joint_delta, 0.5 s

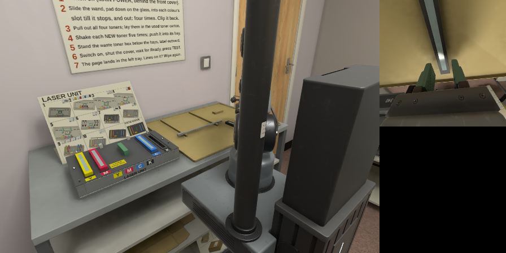R joints 47 33 102 0 45 -49, 378 -339 52, 0 0 -100, 3 -100 0, 38. Torso joints 496. Base. Camera -308 491 495, 75 -52 -40, -59 -81 -4

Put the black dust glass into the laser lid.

R500535502500463500500 B500500500
